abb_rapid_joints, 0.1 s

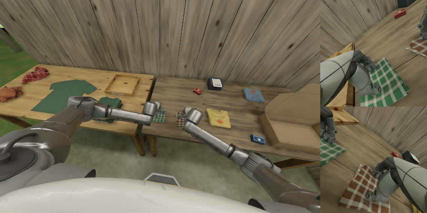R joints 25 28 -56 99 3 -69 67, 600 -110 19, 1 4 -100, 100 0 1, 55, tips 13 15 134, 25 86 135, 6 86 135, -11 87 132. L joints 49 39 -89 98 12 -61 98, 616 102 18, 1 -4 -100, -100 1 -1, 54, tips 13 -16 134, 25 -86 136, 6 -86 135, -11 -86 132. Torso joints 839. Base. Head 9 52. Camera 130 11 731, 61 9 -79, 15 -99 0
T_ROB_R: MoveAbsJ [25.1,28.2,-56.0,98.9,2.7,-69.2,67.5], vmax, fine, tool0;
T_ROB_R: g_MoveTo 54.6;
T_ROB_R: Set_thumb [12.8,15.3,133.7];
T_ROB_R: Set_index [25.1,86.3,135.3];
T_ROB_R: Set_middle [6.5,85.9,135.2];
T_ROB_R: Set_ring [-11.4,86.8,131.7];
T_ROB_L: MoveAbsJ [49.2,38.9,-88.9,98.0,11.8,-61.1,97.9], vmax, fine, tool0;
T_ROB_L: g_MoveTo 53.9;
T_ROB_L: Set_thumb [12.9,-15.8,134.1];
T_ROB_L: Set_index [25.3,-85.6,135.6];
T_ROB_L: Set_middle [6.3,-86.1,135.2];
T_ROB_L: Set_ring [-11.4,-86.2,131.6];
Set_torso [839.3];
Set_base [0.0,0.0,0.0];
Set_head [8.6,51.6];

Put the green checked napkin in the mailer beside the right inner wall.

T_ROB_R: MoveAbsJ [25.2,28.1,-56.0,98.8,2.7,-69.2,67.5], vmax, fine, tool0;
T_ROB_R: g_MoveTo 55.0;
T_ROB_R: Set_thumb [13.3,15.0,133.7];
T_ROB_R: Set_index [25.1,86.6,135.3];
T_ROB_R: Set_middle [6.4,86.0,135.3];
T_ROB_R: Set_ring [-11.3,87.0,131.7];
T_ROB_L: MoveAbsJ [49.1,38.7,-88.9,97.6,11.7,-60.9,97.8], vmax, fine, tool0;
T_ROB_L: g_MoveTo 54.0;
T_ROB_L: Set_thumb [13.3,-15.5,134.1];
T_ROB_L: Set_index [25.2,-85.8,135.6];
T_ROB_L: Set_middle [5.8,-86.7,135.3];
T_ROB_L: Set_ring [-11.4,-86.4,131.6];
Set_base [-0.1,0.0,0.0];
